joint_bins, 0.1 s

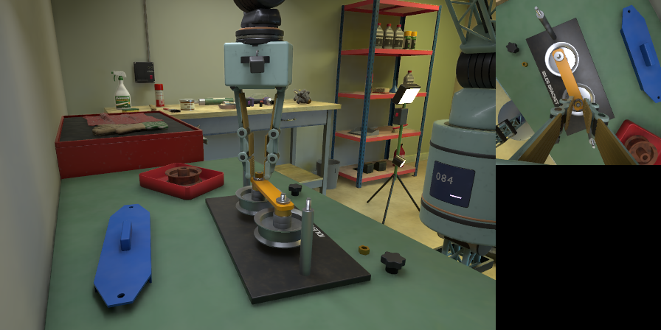R joints 0 39 102 0 39 130, 803 -2 123, 0 0 -100, 76 -65 0, 25. Torso joints 160. Camera 1119 573 314, -43 -86 -28, -89 45 0

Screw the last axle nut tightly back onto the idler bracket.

128 127 127 128 130 128 36 128
